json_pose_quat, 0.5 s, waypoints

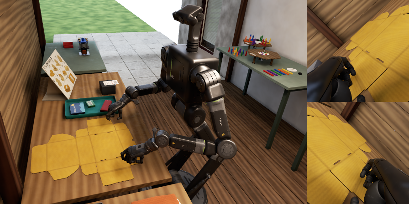R 385 -206 828, 25 7 -97, 93 25 26, 30, tips 16 16 107, 16 78 108, 6 44 75, -10 40 66, -21 39 59. L 385 203 830, 26 -7 -96, -93 24 -27, 30, tips 16 -16 107, 16 -78 108, 6 -43 74, -10 -40 66, -21 -39 59. Base. Camera 656 1136 1728, -33 -81 -48, -94 35 5
{"right": {"position": [0.385, -0.206, 0.828], "rotation": [0.078, 0.602, 0.787, 0.105], "gripper": 0.030, "thumb": [0.016, 0.016, 0.107], "index": [0.016, 0.078, 0.108], "middle": [0.006, 0.044, 0.075], "ring": [-0.010, 0.040, 0.066], "little": [-0.021, 0.039, 0.059]}, "left": {"position": [0.385, 0.203, 0.830], "rotation": [0.080, -0.607, 0.783, -0.107], "gripper": 0.030, "thumb": [0.016, -0.016, 0.107], "index": [0.016, -0.078, 0.108], "middle": [0.006, -0.043, 0.074], "ring": [-0.010, -0.040, 0.066], "little": [-0.021, -0.039, 0.059]}, "base": [0.000, 0.000, 0.000]}

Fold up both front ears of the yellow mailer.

{"right": {"position": [0.387, -0.205, 0.821], "rotation": [0.078, 0.602, 0.787, 0.104], "index": [0.015, 0.077, 0.108], "ring": [-0.010, 0.040, 0.067]}, "left": {"position": [0.386, 0.203, 0.823], "index": [0.016, -0.077, 0.108], "middle": [0.006, -0.043, 0.075], "little": [-0.021, -0.039, 0.060]}}
